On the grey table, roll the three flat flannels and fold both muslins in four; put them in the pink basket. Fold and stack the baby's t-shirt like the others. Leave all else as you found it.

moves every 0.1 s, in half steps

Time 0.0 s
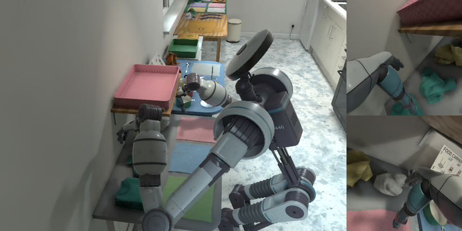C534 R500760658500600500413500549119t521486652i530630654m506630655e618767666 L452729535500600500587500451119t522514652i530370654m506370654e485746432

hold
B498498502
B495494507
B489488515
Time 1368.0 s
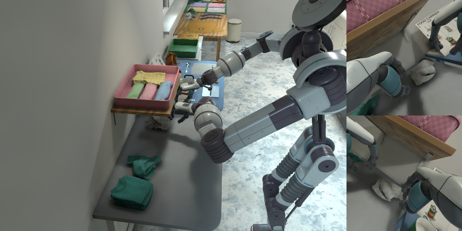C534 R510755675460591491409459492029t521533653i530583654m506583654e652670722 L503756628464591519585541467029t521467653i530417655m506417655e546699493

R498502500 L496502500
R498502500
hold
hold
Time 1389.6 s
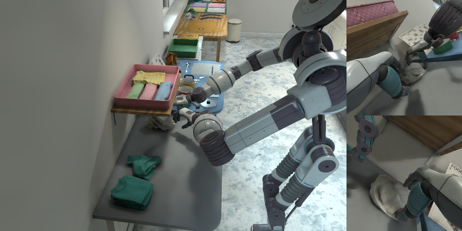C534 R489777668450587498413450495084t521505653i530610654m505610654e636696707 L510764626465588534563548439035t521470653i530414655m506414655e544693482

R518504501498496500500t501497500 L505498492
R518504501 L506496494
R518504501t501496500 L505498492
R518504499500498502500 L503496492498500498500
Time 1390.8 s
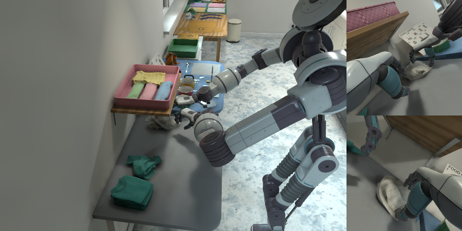C534 R500776667450587495414450490084t522506653i530610654m505610654e646695710 L513762622468590531564545438035t521470653i530414655m506414655e543690478

R520504497 L506496496498500498500
R520504497500496500500 L504498494
R520504499 L504496494
R518506499 L504498494498500498500e494488496
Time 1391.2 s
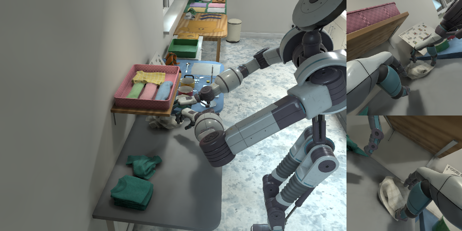C534 R504776667451587494414450488085t521505654i530610654m505610654e649694711 L515761620469590530565544438035t521470653i530414655m506414655e543689477

R520506497498496502500t500496499 L504496494
R520504497 L504496494
R520506499500496500500e516498503 L506498494498500498500
R518504499e512494503 L506498494
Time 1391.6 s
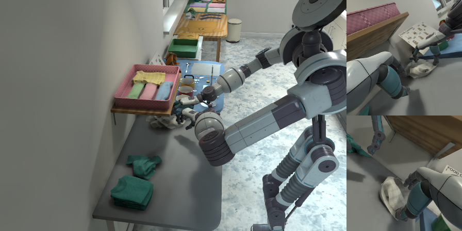C534 R508776666451587493414450486084t521505653i530610654m505610654e652694712 L515760619469591529565542437035t521470653i530414655m506414655e542687476

R518504499500498500500e516498501 L504496494498500498500
R520504497498496500500e520504501 L504498494
R520504497t500495500e518504501 L504498494
L504500496500500498500
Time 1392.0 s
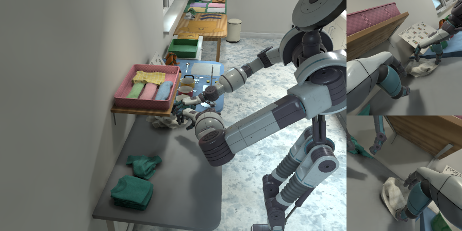C534 R511776666451587491415450485084t521506653i530610654m505610654e655693713 L516760618470591528566541437035t521470653i530414655m506414655e542687475

R506504500
hold
Rt501496500
Rt501498500i500498500m500498500
R502506500500498500500t501500500m500499500
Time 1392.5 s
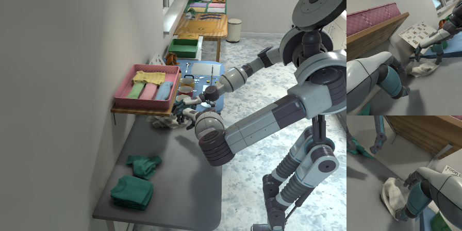C534 R512776666451587491415450485084t521506653i530610654m505610654e656692713 L516760618471591528566541437035t521470653i530414655m506414655e542686475

R504508498500496502500t501508500i500494500m500497500
R504508498500494502500t500501500i500497500
R506506498500494500500t500502500i500496500m500495500
R504504500500494500500t500501500m500499500
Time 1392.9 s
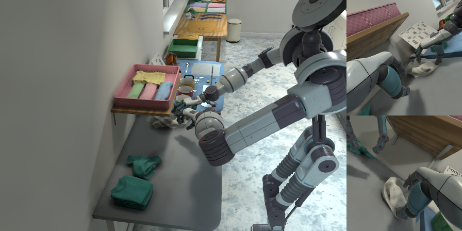C534 R513777666451587490415450482074t521511653i530605654m505606654e657693712 L516760618471591528566541437035t521470653i530414655m506414655e542686475

R504506500500494500500t501509500i500493500m500497500
R506506500498494500500t501520498i500486499m500494499
R504506500498496502500t502522497i500484499m501491499
R506504500500496502500t501521496i500484498m501489499
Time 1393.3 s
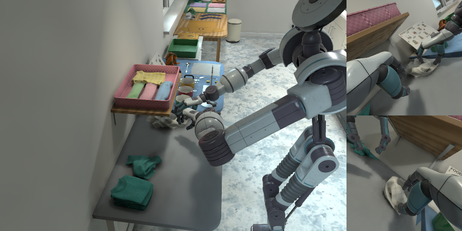C534 R514778666452587488416450479045t522530652i530591654m506600653e659695711 L516760618471591528566541437035t521470653i530414655m506414655e542686475

R506502500500494500500t499491501i500505501m500501501
R504502502500494500500m500501501
R504506500500494500500t499491502i500503501
R506506500500494500500i500497500m500498500
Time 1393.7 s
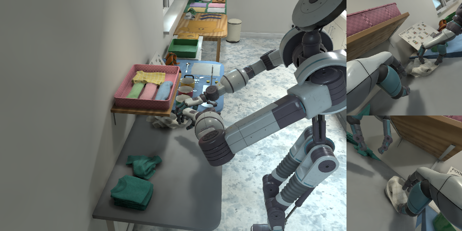C534 R515779666452586486417450476051t522524653i530594655m506598654e660697710 L516760618471591528566541437035t521470653i530414655m506414655e542686475

R506502500t500502500i500499500
R506504502500496500500i500499500m500496500
R504502502500494500500t500501500i500498500m500495500
R504504500500494496500i500497500
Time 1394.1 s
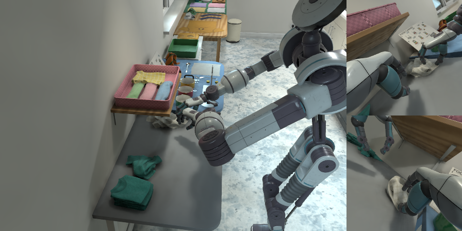C534 R516779666452587484418450473044t522527653i530590655m506593654e662698710 L516760618471591528566541437035t521470653i530414655m506414655e542686475

R502504500502494494500t500502500i500496500m500496500
R502504500503494492500t500502500i500496500m500496500
R502506498503494492500i500496500m500496500
R500504500503496490500t500502501i500496500m500496500
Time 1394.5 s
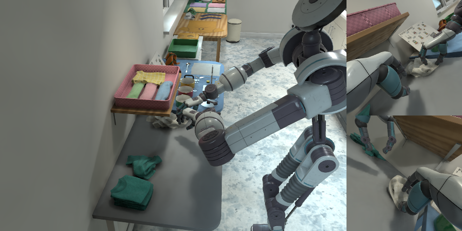C534 R516780665457589484417454468036t521530652i530585655m506588654e657692713 L516760618471591528566541437035t521470653i530414655m506414655e542686475

R500506498503496490500i500498500m500496500
R500504500505498488500t501497501m499500500
R500506498503498488500t501509498i500492498m500496499
R496504496503498488500t502518495i500485496m500493498
